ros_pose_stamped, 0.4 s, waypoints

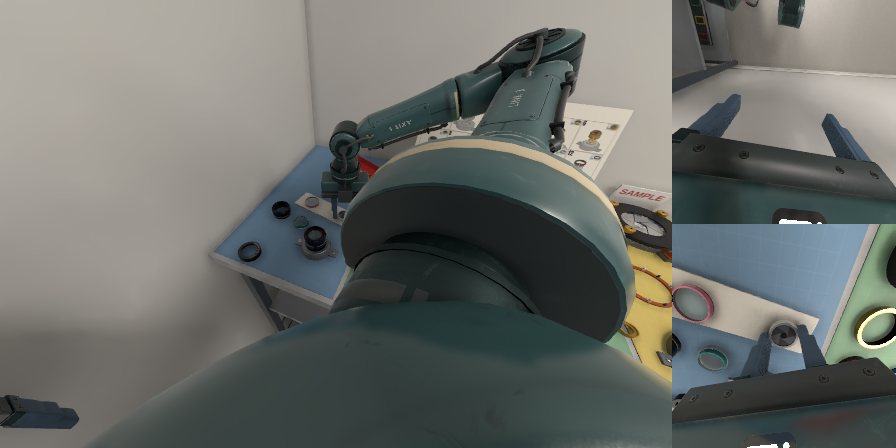R 286 -448 876, -1 0 -100, -85 -52 1, 37. L 347 152 958, 1 1 -100, 0 100 1, 110. Base. Head -58 47. Camera 72 -67 1303, 36 -58 -73, -85 -53 0
right_pose: {position: {x: 0.2863, y: -0.4485, z: 0.8762}, orientation: {x: 0.872, y: -0.489, z: -0.003, w: 0.001}}
right_gripper: {position: 0.0368}
left_pose: {position: {x: 0.3471, y: 0.1523, z: 0.9583}, orientation: {x: 0.000, y: 1.000, z: 0.005, w: 0.003}}
left_gripper: {position: 0.1100}
base: {forward: 0.0000, left: 0.0000, turn_left: 0.000}
head: {pan: -1.008, tilt: 0.821}

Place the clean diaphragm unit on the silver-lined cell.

right_pose: {position: {x: 0.2909, y: -0.3906, z: 0.9287}, orientation: {x: 0.954, y: -0.299, z: -0.002, w: 0.002}}
right_gripper: {position: 0.0000}
left_pose: {position: {x: 0.3471, y: 0.1524, z: 0.9583}, orientation: {x: 0.000, y: 1.000, z: 0.005, w: 0.003}}
